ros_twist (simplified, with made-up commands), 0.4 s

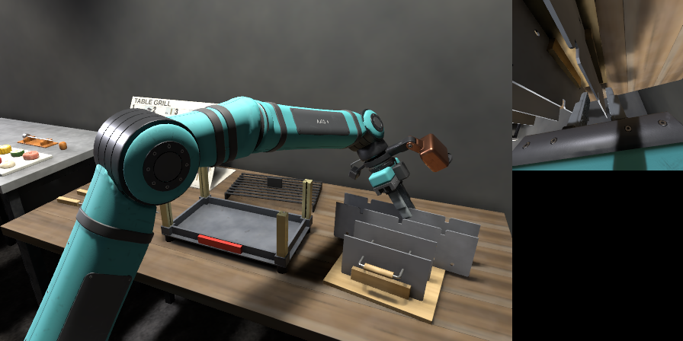R 929 -235 104, 8 -58 -81, 99 15 -1, 31. Base. Camera 117 -477 546, 68 62 -39, 66 -75 -2

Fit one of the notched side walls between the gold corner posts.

twist: {linear: {x: 0.000, y: 0.000, z: -0.018}, angular: {x: 0.00, y: 0.00, z: 0.00}}
gripper: {position: 0.031}
cmd_vel: {linear: {x: 0.000, y: 0.000}, angular: {z: 0.000}}
